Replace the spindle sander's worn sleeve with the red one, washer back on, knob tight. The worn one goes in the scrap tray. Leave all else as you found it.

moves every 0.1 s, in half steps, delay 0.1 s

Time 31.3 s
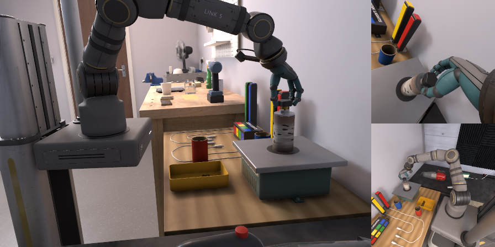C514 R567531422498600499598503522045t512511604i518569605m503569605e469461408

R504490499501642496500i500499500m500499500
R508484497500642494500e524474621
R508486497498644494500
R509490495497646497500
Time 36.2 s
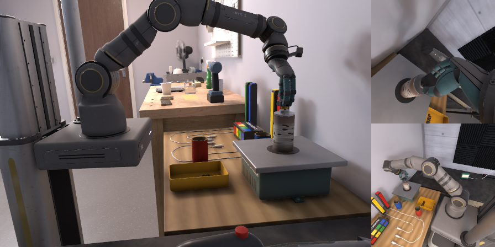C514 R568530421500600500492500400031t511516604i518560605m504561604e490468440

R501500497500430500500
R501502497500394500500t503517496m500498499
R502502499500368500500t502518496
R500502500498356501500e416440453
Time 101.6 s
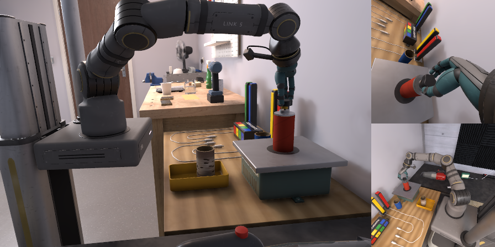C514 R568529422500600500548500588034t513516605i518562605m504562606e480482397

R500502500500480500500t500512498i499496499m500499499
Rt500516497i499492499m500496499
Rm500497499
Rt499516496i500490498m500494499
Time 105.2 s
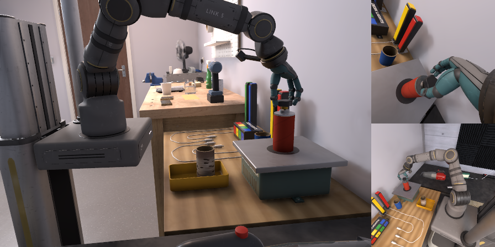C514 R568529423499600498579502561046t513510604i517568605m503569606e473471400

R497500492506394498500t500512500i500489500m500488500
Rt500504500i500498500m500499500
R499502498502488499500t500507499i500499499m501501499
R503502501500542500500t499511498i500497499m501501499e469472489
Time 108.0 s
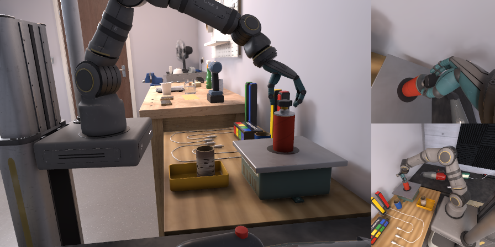C514 R568531423497600500597503476045t512511604i518569606m503569605e470454425

R501494496503362497500
R502490493505358496500
R501486491507354496500
R501490491507356496500t501504500i500497500m501497500
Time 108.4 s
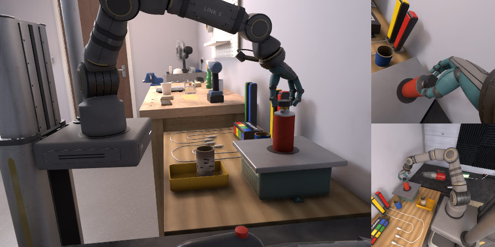C514 R568530423498600498585502552045t512511604i518569606m503569605e471468402

R499496492506380498500t501509500i500492500m501492500
R498502494504410499500t500505500i500494500m500493500
R497502497503448501500t500504500i500499500m500501500
Rt499509498i499498499m500502499
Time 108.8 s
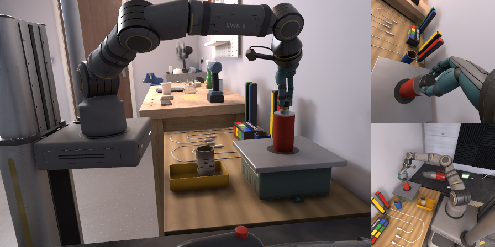C514 R568529422500600500544500590036t514514605i518563606m503563605e481482398

Rt500515497i499494499m500500499
R502502499500498500500i500494499
Rt499517496i500492498m500494499
R503500503i500491498
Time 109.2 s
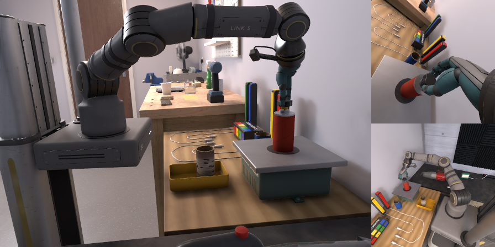C514 R568530422500600500540500592031t515518604i518561605m503562604e482483398

hold
R501500504501510502500m500497500
R501500504501526502500t499517496
R504500505501558502500
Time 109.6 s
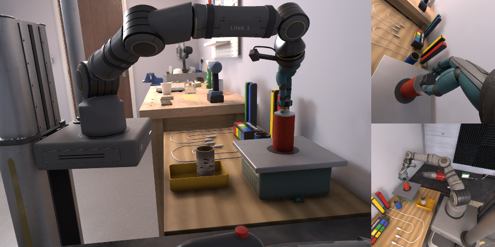C514 R568530422500600500544500590030t514517604i518560605m503561605e481482398

R504500505498596501500
R504502507500626500500
R504504507500642500500
R504506505502648499500
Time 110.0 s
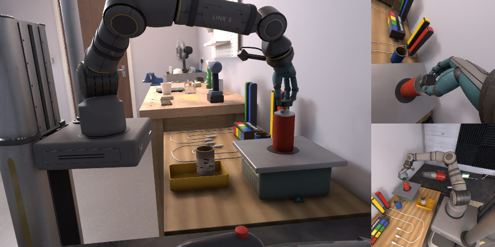C514 R568530423499600499587501550030t512517604i518559605m503560605e471467402

R505504502502646499500t503517496i499495499e486398657
R504500501501646497500
R506498498501644497500t507517496
R506496498499646496500
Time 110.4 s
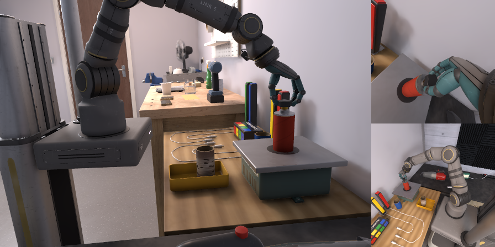C514 R568530423497600501596503473029t511519604i517560605m503563605e471454426

R505496496499648496500t506515497i500492499m500494499e551520575
R505496496497650497500
R505496496497652497500
R503498497495642498500t502508498i500494499m500496499
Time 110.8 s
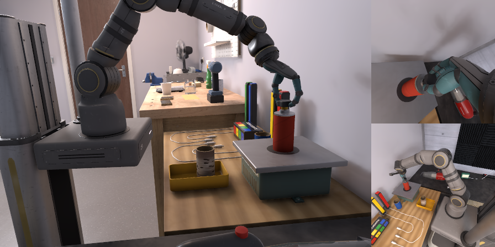C514 R569530422499600502546502411029t514520604i518561605m503563605e481458437

R502498499496614499500t500502500i500499500m500499500
R500498500497574499500t499500500i500501500m500501500
R499498503499524498500t500499500i500502500m500502500
R498498501499472498500t500498500i500502500m500502500
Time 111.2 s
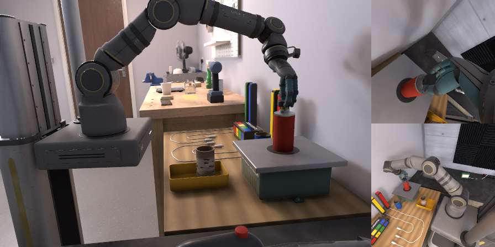C514 R569530422500600501498501400033t513519604i518563605m503565606e490468441

R498498501500420500500t500497500i499502500m500502500
R498498501500384500500t500493500i499506500m500505500
R498498501500364500500t500493500i500505500
R497498503499356498500i500503500m501502500e417444448
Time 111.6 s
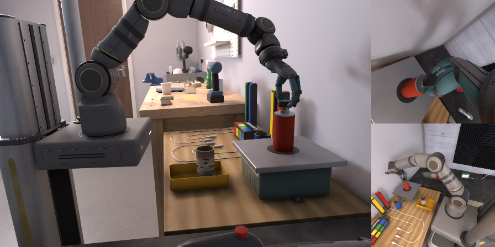C514 R569530422499600501550501413043t513513604i517568606m503569606e480458437

R494500502502356499500m501499500
R496500501502358499500
R497500499501360497500
R499498498501362497500
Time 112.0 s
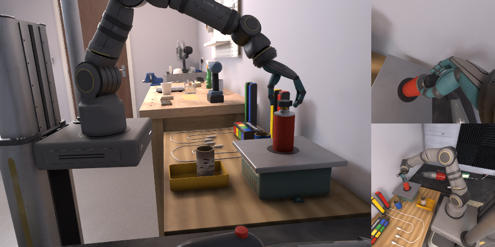C514 R568531424497600500597503476045t513511604i517569605m504569606e471454426

R501494496502360495500
R502490493505358496500e513608339
R501488491505354496500
R501490489505358496500t500503500i500497500m500497500
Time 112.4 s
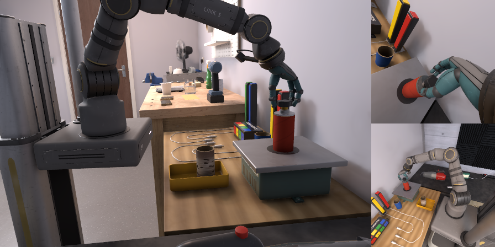C514 R568530424498600498585502552045t513511604i517569605m504569606e472467402

R499496490506382498500t500509500i500492500m500491500
R498500494504414501500t500505500i500493500m500494500
R499502498503464501500t500504499i500499499m500500499
R500502500503514501500t499509499i500498499m500502499
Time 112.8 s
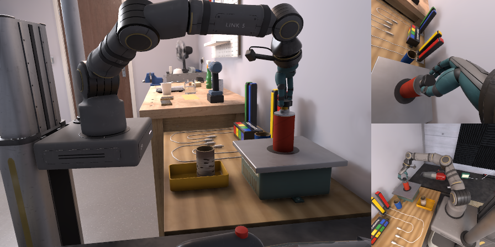C514 R568530422500600500545500589035t515514604i517562605m504563605e480481398

R503500501500568500500t499515497i500495499m500499499
R501500504500610500500
R502502506501634502500t500517497i500492499m500494499
R502504506501646502500
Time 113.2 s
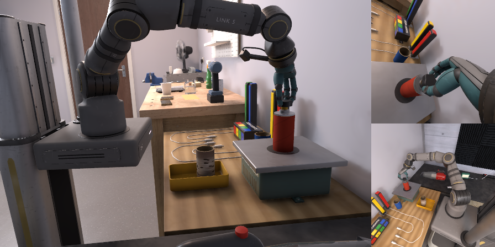C514 R568530422499600499581501558031t512517604i517560605m504561604e472469400

R504504505500646500500t503517496i500492498m500496499
R505502502501646497500t505518496
R504498501501644496500e508450647
R506494498501644496500t506516497m500495500
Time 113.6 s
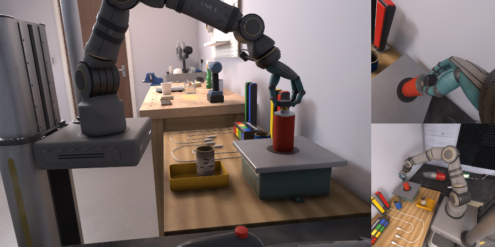C514 R568531423497600500598503482029t511519604i518559604m503562604e471454424

R506494498499646496500m500494499
R506494498496650495500
R506496498496652495500
R504496499495650498500t503512498i499492499
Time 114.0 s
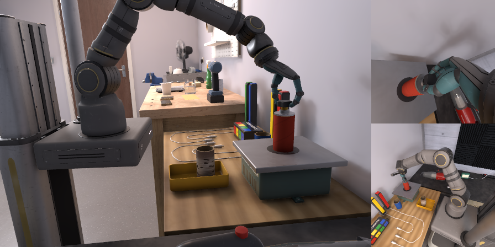C514 R569530422499600502545502411030t513519604i518561605m503562605e479457437

R502496499496628499500t501505499i500497499m500498499
R500496500497598499500t499500500i500501500m500501500
R501498502497548499500t500499500m500501500
R500498500499500498500t500498500i500501500m500501500
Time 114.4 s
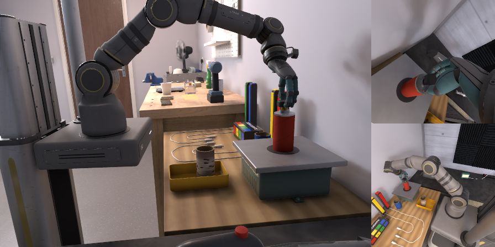C514 R569530422499600501498501400033t512519604i518563605m503565605e490468442

R498498501499444498500t501497500i500501500m500501500e461458484
R498496501499400498500t500495500i500504500m500504500
R497498503500370500500t500493500i500506500m500505500
R497498503500356500500i500504500m501503500
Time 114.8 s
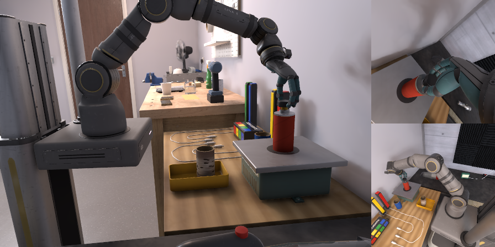C514 R569530422499600501540501409041t512514604i518567605m503568605e482459438

R497498503500356500500m501500500
R496500501502360499500
R497500499501364497500e458492409
R499500496501366497500
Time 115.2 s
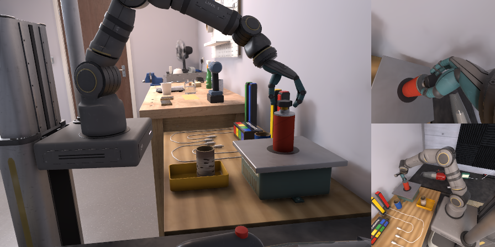C514 R568531423497600500594503466045t512511604i518568605m504569605e471453429

R501498496501364497500
R501492496503360497500
R502488495505356496500
R501488491507354496500
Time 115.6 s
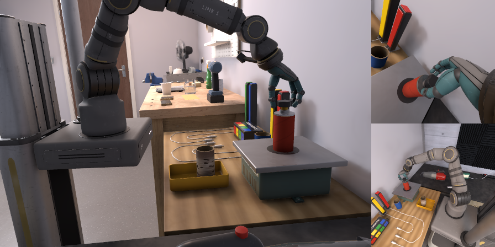C514 R568531424498600498591503541045t512511604i518568605m504569605e471463406

R499492492508366497500t500506500i500495500m500495500
R497498492506392498500t500507500i500489500m500489500
R496502495504426501500t500503500i500499500m499500500
R499502496503460501500t500507499i499499500m500502500
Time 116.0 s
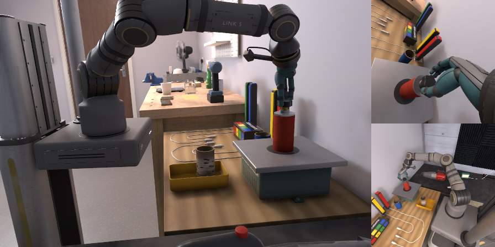C514 R568530423500600500547500588036t514513605i518561605m504562605e480480398

R499502498501482502500t500512498i499498499m500502499
Rt500515497i500493499m500498499
hold
Rt499516497i500492499m500494499
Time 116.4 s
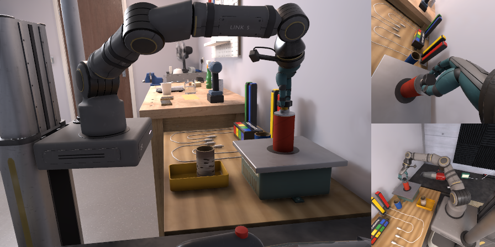C514 R568530422500600500540500592032t515517604i518561605m503563604e482482399

R501500504501502502500
R504500505501516502500i499492499
R504500505501536502500t499516496i500492498e473478490
R504500505500574500500
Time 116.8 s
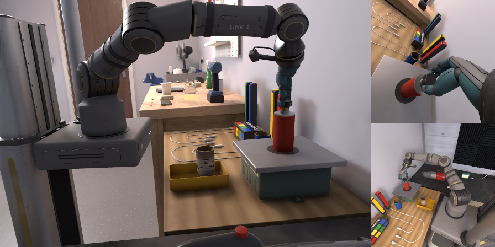C514 R568530422500600500546500589030t515517604i518559605m503560604e480481398

R504500505500608500500t500517496m500498500
R504500505500634500500
R504502505503646501500
R504504505502646499500
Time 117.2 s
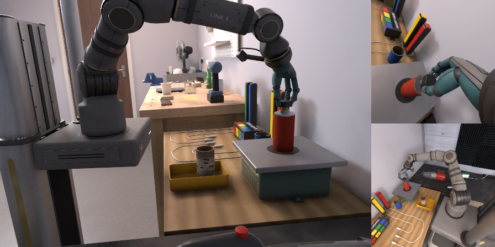C514 R568530423498600499590502543030t512517604i518558604m503560604e471464405

R505502502501644497500t504518496i499495499
R504498501501640497500
R506494498501642496500
R508494497501644496500t506515497i499493499m500495499e537506591
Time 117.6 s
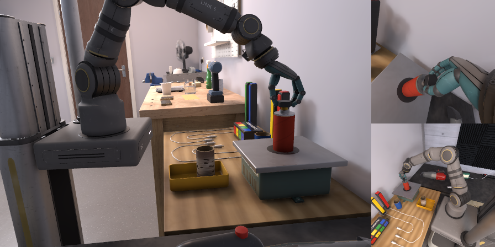C514 R568531423497600501594503467029t512520604i518560605m503563605e471453429

R507494496498648494500
R505496496497652497500
R505496496495652498500t504512497i500491498
R504496499496634499500t501506499i500495499m500497499
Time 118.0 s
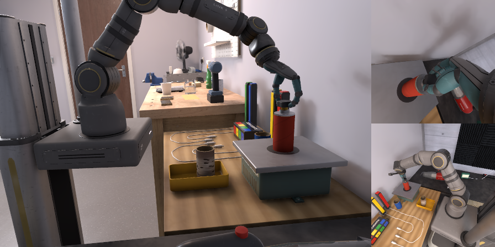C514 R569530422499600502540502408029t514520604i517561605m503563605e482459439

R500496500497606499500t499500500i500501500m500501500
R498496501497558499500t499499500
R498498501497510499500t500498500i500502500m500502500
R498498501500454500500t500498500i500502500m500502500
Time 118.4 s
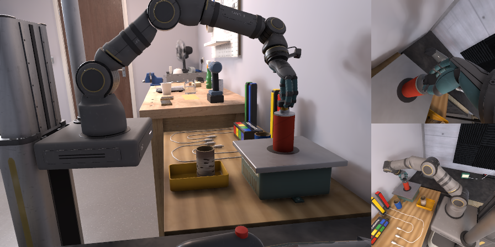C514 R569530422500600500499500400033t513519604i518563605m503565605e490467442

R498498501500408500500t500496500i500503500m500503500
R498498501500376500500t500493500i500505500m500505500
R497498503500360500500i500504500m501503500
R495498504500356500500t500495500m501500500e422448444
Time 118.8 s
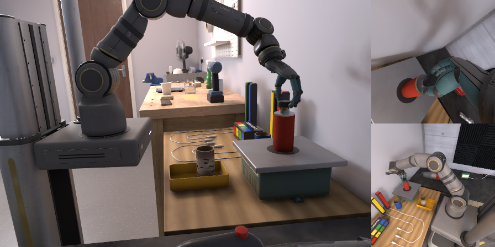C514 R569530422499600500555501416043t513513604i518568605m503570605e479457438

R494500502502358499500
R496500499501362497500
R499500498501366497500
R501498497501366497500
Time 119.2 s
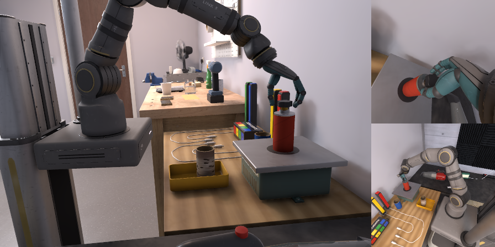C514 R568531423497600500598502480045t513510604i518568605m504569605e470453426

R502494495503362497500e499578337
R502490493505356496500
R501486491507354496500
R499490492508360497500t500505500i500496500m500496500
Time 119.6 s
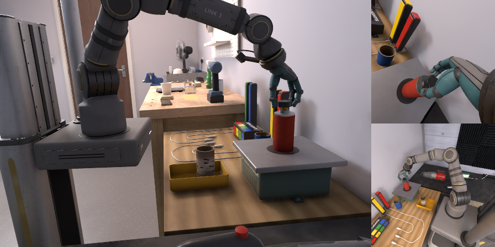C514 R568530423499600498583502556046t513510604i518568605m504568605e472467402

R499496492506386498500t500510500i500490500m500490500
R498502494504424501500t500503500i500499500m500499500
R499502498503474501500t499506499i500499499m500501499
R500502500501524502500t499511498i500498499m500501499
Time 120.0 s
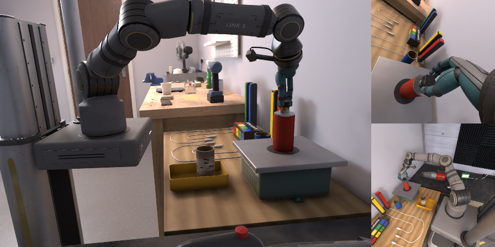C514 R568530422500600500546500589038t515514605i518564605m504565605e481481398

R501500502500576500500t499515497i500493499m500497499
R501500504500616500500
R503502508500638500500t501517497i500492499m500495499
R503504508501646502500
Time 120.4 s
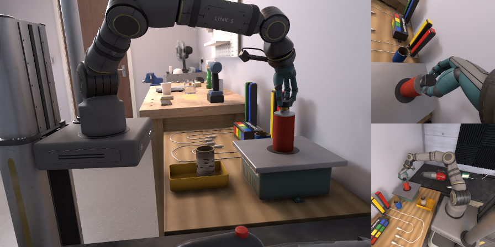C514 R568530422499600499583501555032t511516604i518559605m504561604e472467402

R503502503502644499500t504518497m500496500
R504500501501642497500i499494499
R506496500501640496500t506516497e510460640
R506494500501642496500m500495499
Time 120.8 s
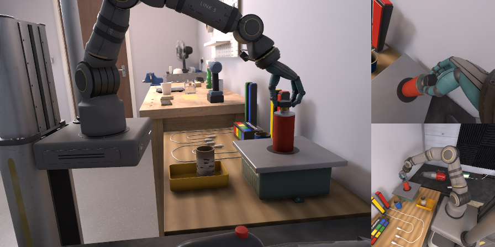C514 R568531423497600500598503480030t511519604i518560605m503562605e471454426

R506496498499646496500i499492498
R506496498497650497500
R506496498495652498500
R504496499495648498500t503511498i500492499m501495499
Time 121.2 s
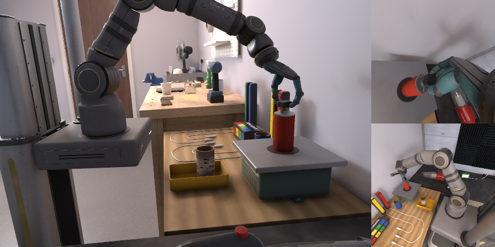C514 R569531422498600502553503415030t513519604i517561605m503562605e479457438

R502496499495626498500t501504499i500497499m500498499
R501498502497592499500t499500500i500501500m500501500
R501498502497542499500t500499500i500501500m500501500
R499498503499494498500t500498500i500501500m500501500
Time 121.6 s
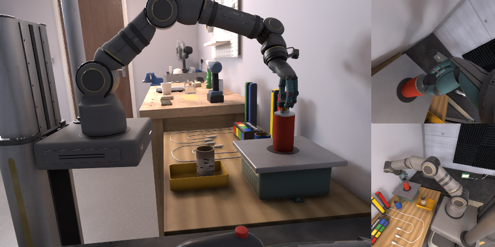C514 R569531422499600501498501400033t512519604i518563605m503565606e490468443

R498498501499440498500t500497500i500502500m500501500
R498498501500396500500t500493500i500505500m500504500e428428470
R498498501500368500500t500493500i500506500m500505500
R496498501500358500500t501495500i500503500m500503500
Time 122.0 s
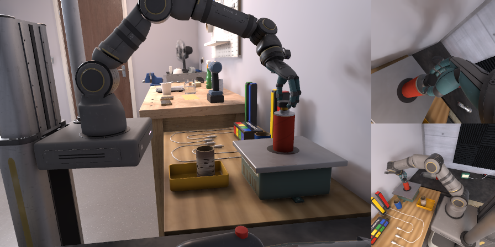C514 R569531422499600501543501409042t512513604i518567605m503569606e481459439

R495498504502358499500i500501500m501500500
R495500504502360499500
R497500499501364497500t500499500
R499500496501366497500e474520376
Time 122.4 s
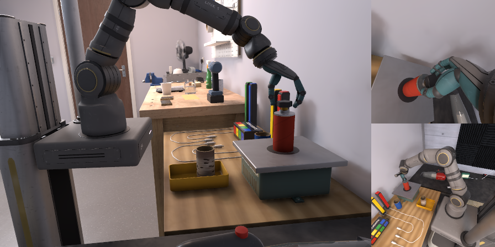C514 R568531424497600501594503467045t513511604i518569605m504569606e471453430

R501496496501364497500
R502492495503360497500
R502486493505356496500
R501488491507352496500
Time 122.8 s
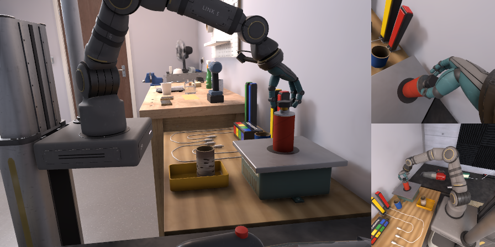C514 R568531424498600498590503543046t513510604i518569605m504569606e471463407

R499492490508366497500t500506500i500494500m500494500
R497500492506394498500t500512500i500489500m500488500
R498502494504430501500t500503500i500499500m500500499
Rt500506499i500500499m500502499
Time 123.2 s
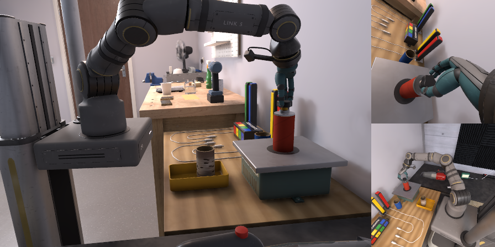C514 R568530422500600500546500589034t514514605i518561606m504561606e480480399

Rt499511498i500498499m500502499
Rt500514497i500494499m500498499
Rt499517497i500492499m500495499
R501500504i500492499m500494500
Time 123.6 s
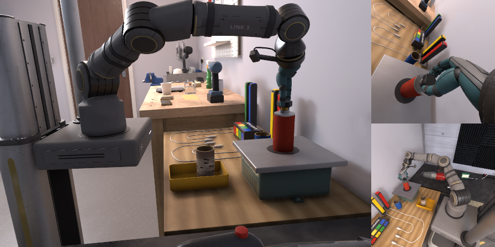C514 R568530422500600500540500592032t515517604i518560605m504562604e482481399

R501500504501502502500t499516497m500495500
R502500506500518500500
R501500504500540500500
R502500506501578502500t499517496m500498499
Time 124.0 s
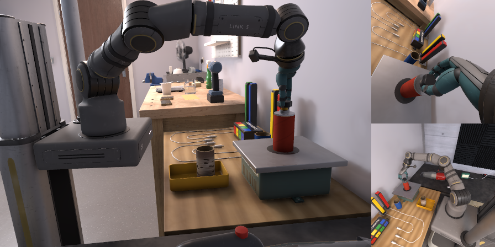C514 R568530422500600500547500588030t514517605i518559605m504560605e480479399

R502502506501610502500t500517496e432408519
R504504505501636502500t501517496
R504504505500646500500
R503504503502646499500
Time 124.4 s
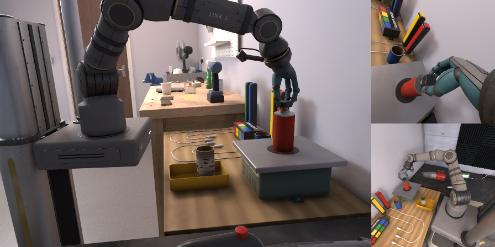C514 R568530423498600499591502541030t512517604i518558605m504560604e471463406

R503502503501642497500
R504500501503638497500t505516496
R506496500501638496500
R506496498501642496500t507514497i499493498m500494499
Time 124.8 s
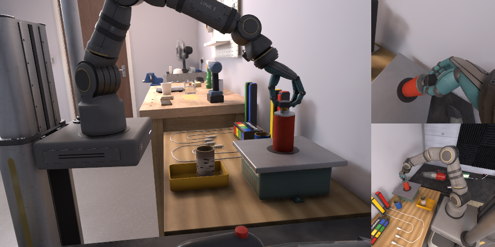C514 R568531423498600501594503466029t511519604i518560605m504563604e471453430

R506496498499646496500e556530570
R505496496497650497500
R503496497496652499500t504512497i499491498
R502498499496634499500t501506499i500496499m500497499
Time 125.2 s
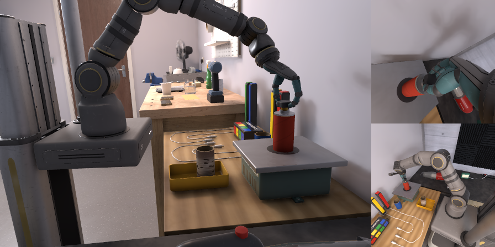C514 R569531422499600502540502408029t515519604i518561605m503562605e482459440

R501498502497606499500t499500500i501500500m500501500
R501498502497558499500t499499500i500501500m500502500
R499498503499510498500t499498500i500501500m500502500
R499498503500454500500t500498500i499502500m500502500
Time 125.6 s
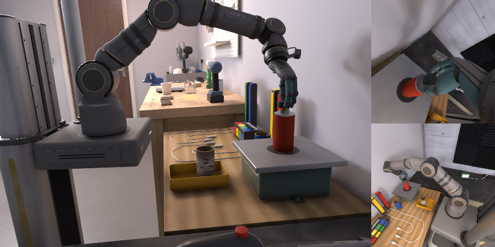C514 R569531422500600501499501400033t513518604i518563605m503565605e490468443

R498498501500408500500t500496500i500503500m500502500
R498498501500376500500t500493500i500505500m500505500
R496498501499360498500i500504500m500504500
R495498504501356497500m500502500
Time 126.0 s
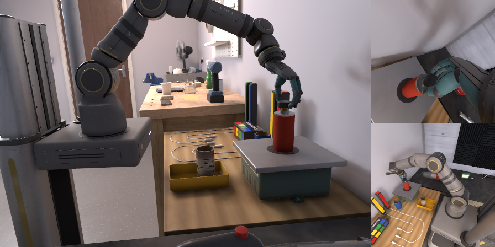C514 R569531423499600501555501416044t513512604i518568605m503570605e479457439

R494498502502358499500m500499500
R498500501502364499500e456488409
R499500496499368498500
R501498496501370497500t499499500
